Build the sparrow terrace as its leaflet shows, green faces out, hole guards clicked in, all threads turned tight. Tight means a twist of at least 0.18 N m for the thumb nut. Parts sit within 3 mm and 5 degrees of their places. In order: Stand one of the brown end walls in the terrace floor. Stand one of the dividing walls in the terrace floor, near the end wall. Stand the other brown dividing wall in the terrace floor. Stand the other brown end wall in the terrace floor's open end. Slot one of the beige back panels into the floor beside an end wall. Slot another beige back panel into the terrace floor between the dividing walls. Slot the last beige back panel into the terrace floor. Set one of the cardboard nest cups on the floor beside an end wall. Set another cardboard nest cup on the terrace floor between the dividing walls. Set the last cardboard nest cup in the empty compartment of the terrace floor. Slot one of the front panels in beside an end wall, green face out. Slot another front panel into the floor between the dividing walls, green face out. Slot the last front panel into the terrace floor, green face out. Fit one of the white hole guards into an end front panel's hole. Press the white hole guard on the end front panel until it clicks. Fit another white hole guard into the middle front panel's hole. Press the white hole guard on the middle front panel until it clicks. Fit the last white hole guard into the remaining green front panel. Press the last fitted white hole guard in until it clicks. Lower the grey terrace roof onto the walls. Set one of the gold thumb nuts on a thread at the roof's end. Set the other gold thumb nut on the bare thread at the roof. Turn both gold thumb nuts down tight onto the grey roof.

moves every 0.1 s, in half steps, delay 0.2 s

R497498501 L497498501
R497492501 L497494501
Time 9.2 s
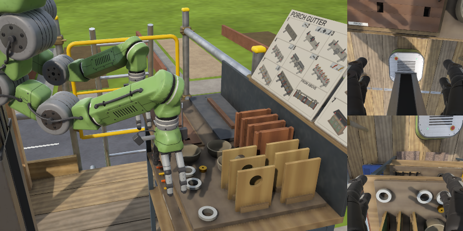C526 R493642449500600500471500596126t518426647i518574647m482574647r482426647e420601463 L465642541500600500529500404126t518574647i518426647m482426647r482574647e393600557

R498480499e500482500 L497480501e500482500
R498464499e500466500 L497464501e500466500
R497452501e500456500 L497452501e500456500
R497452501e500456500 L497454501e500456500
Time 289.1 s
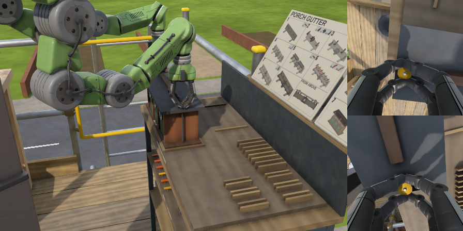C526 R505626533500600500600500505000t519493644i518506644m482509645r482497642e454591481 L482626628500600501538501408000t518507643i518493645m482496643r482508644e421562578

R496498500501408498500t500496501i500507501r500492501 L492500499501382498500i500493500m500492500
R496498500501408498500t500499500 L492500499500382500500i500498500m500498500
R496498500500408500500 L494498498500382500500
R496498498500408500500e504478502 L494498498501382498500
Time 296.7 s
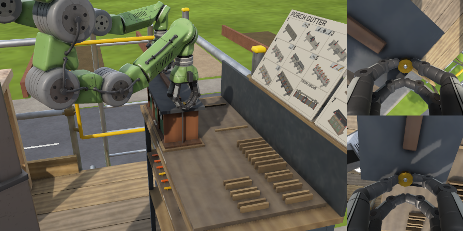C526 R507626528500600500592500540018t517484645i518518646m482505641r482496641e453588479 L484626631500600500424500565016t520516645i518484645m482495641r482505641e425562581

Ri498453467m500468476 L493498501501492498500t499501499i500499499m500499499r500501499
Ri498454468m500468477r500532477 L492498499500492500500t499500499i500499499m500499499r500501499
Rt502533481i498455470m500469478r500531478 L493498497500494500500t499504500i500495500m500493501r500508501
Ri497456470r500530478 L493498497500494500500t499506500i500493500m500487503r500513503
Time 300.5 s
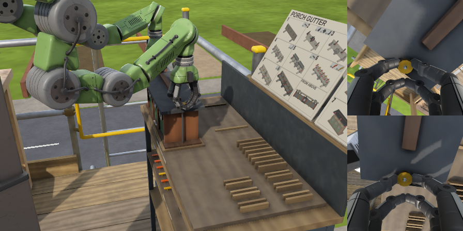C526 R507626528499600500592501540018t518483646i518517646m482505641r482495641e453588478 L479626630500600500440500420015t519515644i518485645m482496641r482505641e420574579

Ri497457471 L495496511502556501500i500547466m500535473r500465473
Ri497457471 L495496511500558500500
Ri497457472 L493496517502560501500t499470481i500543468m500534474r500466474
Ri497457472 L488494523504556500500t499478487i500534476m500532478r500468478
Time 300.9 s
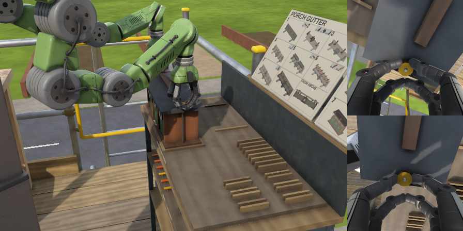C526 R507626528499600500592500540018t518483646i518517646m482505641r482495641e452588478 L481626630500600499417500444002t519510643i518492643m482496641r482505641e421572580

Ri497457472 L484494524503534499500t499484492i500526484m500527484r500473484
Ri497457472 L484494524503512499500t498509506i500490505m500490505r500510505
Ri497458472 Lt498504503i500500501m500500501r500500501
Ri497460473 Lt498496498i500510495m500510495r500490495
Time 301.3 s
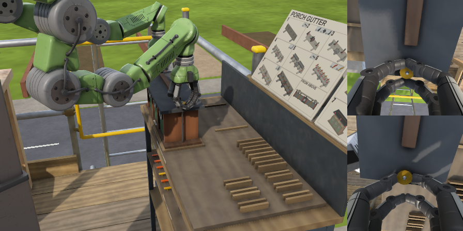C526 R507625528500600500592500539017t519483646i518516645m482505641r482495641e453588479 L482626629500600499404500471000t520506642i518495642m482495642r482505642e422570580

Rt500530483i497460474m500472481r500528481 L485500520t499491496i500514494m500514494r500486494
Ri497461475 L485500520502498501500t499497498i500507496m500505497r500495497
Ri497461475 L485500520502496501500t499509502i500492501m500491502r500509502
Ri497461475 L485498520502494501500t499516502i500482502m500481503r500519503
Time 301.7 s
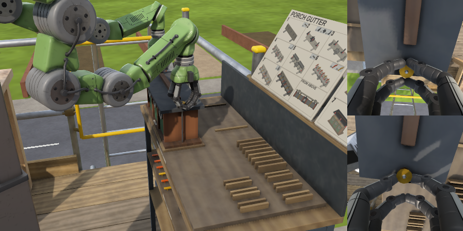C526 R507625527500600500592500539015t519484645i518515645m482505641r482495641e453588479 L481626630500600500404500472000t520508644i518493644m482494643r482506643e422569581

Ri497461475 L483498519503492499500t499517503i500481503m500481503r500518503
Ri497461475 L486500514503492499500t499513501i500484502m500487502r500513502
Rt499531483i500460474 L493502501500494500500t499505501i500492501
L496498498500494500500t499500500i500498500
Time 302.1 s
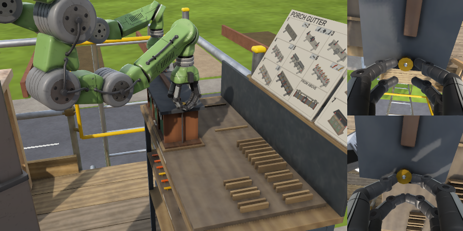C526 R507626527500600499592500539016t519483646i518515645m482505641r482495641e453588479 L480626632501600501406501467031t519524646i518477646m482478646r482522646e421569581

Ri500459473m500471480r500529480 L494498498500492500500t500498500i500502500
L490500498500478500500
L487500499500464500500
L488500497498456499500
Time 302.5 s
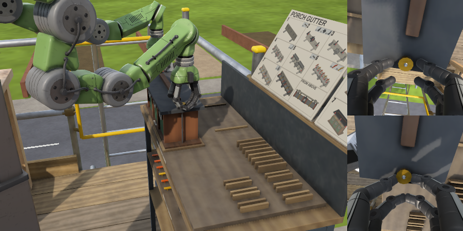C526 R507626527500600499592501539016t518483646i518515645m482505641r482495641e453588479 L480625632500600501408501461037t518526647i518473647m482475646r482525646e421570581

L488500497498458499500
L490500498500474500500
Rt501531483i500460474m500472481r500528481 L494500500500490500500
hold
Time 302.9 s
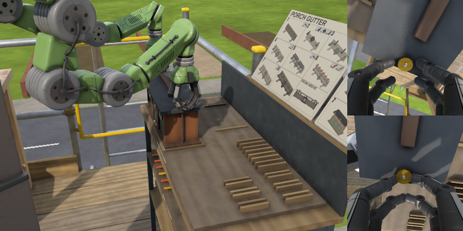C526 R507626527500600499592501539016t518483646i518515645m482505641r482495641e453588478 L479626631500600501423500436036t519526647i518474647m482475646r482525646e420572581

hold
hold
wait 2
L494500504
hold
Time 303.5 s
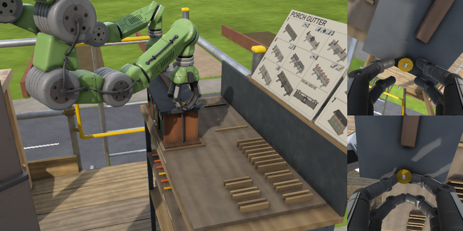C526 R507626527500600499592500539016t518483646i518515645m482505641r482495641e453588478 L479626631500600501424500435036t519526647i518474647m482475646r482525646e420572580

hold
hold
L492500499t500494500i500505500m500505500r500495500
L491500501500502500500t500489500i500511500m500511500r500489500
Lt500494498i500508498m500508498r500492498
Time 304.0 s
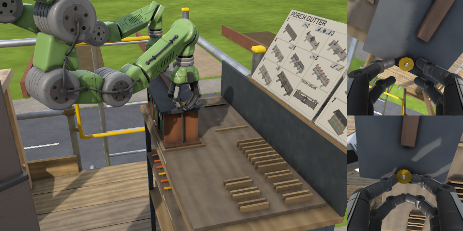C526 R507626527500600499592500539016t518483646i518515645m482505641r482495641e453588478 L479626632500600501424500435035t519526647i518475647m482475646r482525646e420572581

L493500501501502498500t500481492i500528488m500528488r500472488
L494500500501502498500t500468481i500544471m500543471r500457471
L494498500500502500500t500460473i500552457m500547461r500453461
Li500552457m500539467r500461467
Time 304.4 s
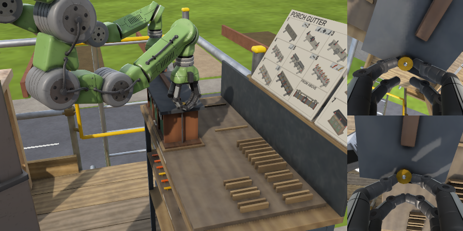C526 R507626527500600499592501539016t518483646i518515645m482505641r482495641e453588478 L478626632500600501423501436019t519517645i518483645m482494641r482506641e420573580

L495498502498502499500i500553457
Lt500462475m500538468r500462469
L495496502500502500500i500552458
hold
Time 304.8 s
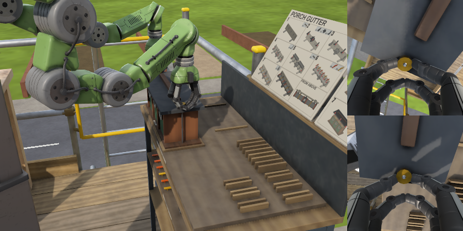C526 R507626527500600499592501539016t518483646i518515645m482505641r482495641e453588478 L478626632500600501422500437017t519516645i518483645m482496640r482504640e420572581

hold
L496498500499502497500t500463476i500551460m500537470r500463470
L496498500499506497500
L497498503500522500500
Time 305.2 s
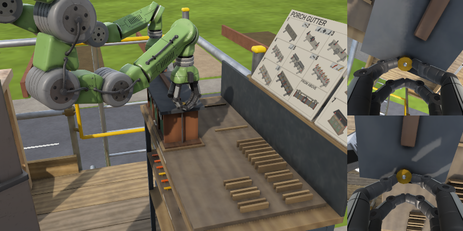C526 R507626527500600499592501539016t518483646i518515645m482505641r482495641e453588478 L478626632500600501422500438017t519516645i518483645m482495640r482504640e420572581

L500498504500538500500
L498498504500530500500
hold
Lt498464477i500550461m500537471r500464471
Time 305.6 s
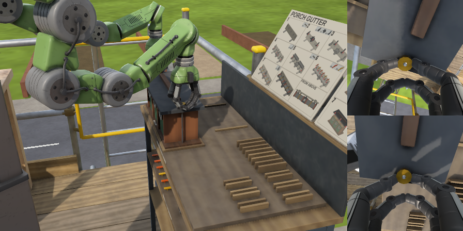C526 R507626527500600499592500539016t518483646i518515645m482505641r482495641e453588478 L479626632500600501412501453017t520516645i518483645m482495640r482504640e420571581

hold
L496498500498504499500
L496498500498512499500
L497498501500518500500
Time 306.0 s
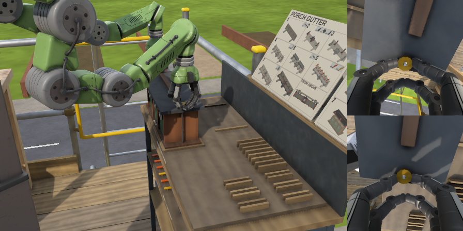C526 R507626527500600499592500539016t518483646i518515645m482505641r482495641e453588478 L479626632500600501411500455017t520516645i518483645m482495641r482504640e420570581

L497498501500514500500t498464478i501550462m500536471r500464472
hold
hold
Rt500516493i500478490m500485492r500515492 Lt499480491i501529486m500521488r500480488
